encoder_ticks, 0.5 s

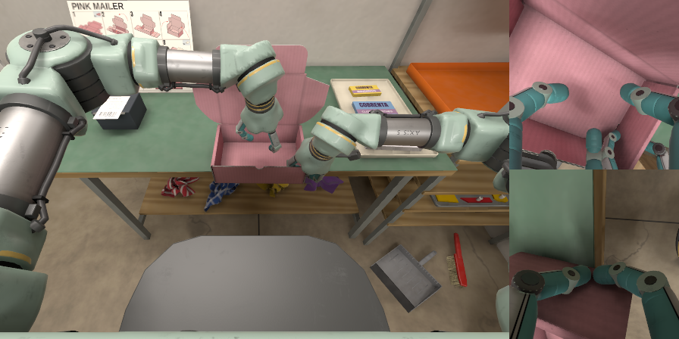R joints 82 39 -94 121 -151 96 87, 492 -139 24, 36 6 -93, -81 51 -29, 9, tips 0 -12 143, 9 3 142, -13 7 144. L joints 96 13 -98 97 -130 91 31, 541 -27 102, 31 -10 -94, 82 -48 32, 58, tips 0 38 146, 32 -19 146, -32 -18 146. Torso joints 257. Base. Head 0 52. Camera 101 -1 525, 61 0 -79, 0 -100 0
2977,2489,974,3427,331,3137,3036,9,0,-12,143,9,3,142,-13,7,144,3144,2193,938,3152,572,3078,2397,58,0,38,146,32,-19,146,-32,-18,146,257,0,0,2048,2048,2640

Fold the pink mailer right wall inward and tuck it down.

2976,2489,974,3425,332,3136,3035,0,0,-12,144,8,5,143,-8,4,142,3115,2230,909,3273,325,2727,2187,47,0,33,146,27,-16,146,-28,-16,146,257,0,0,2048,2048,2640
